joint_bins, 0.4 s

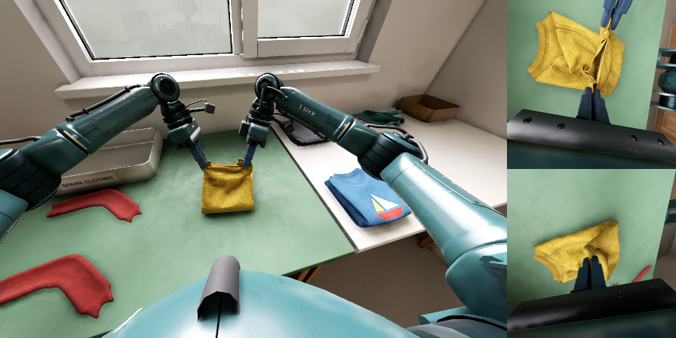R joints 77 21 -65 75 -85 99 -30, 496 -45 106, -23 33 -92, -96 6 26, 3. L joints 82 24 -72 71 102 -100 -42, 506 83 108, -28 -30 -91, -96 5 28, 3. Torso joints 283. Base. Head -8 43. Camera 111 -12 436, 73 -10 -68, -14 -99 0

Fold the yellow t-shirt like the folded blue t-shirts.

129 108 121 70 122 126 90 0 127 100 123 64 118 128 89 14 128 128 128 128 128 128
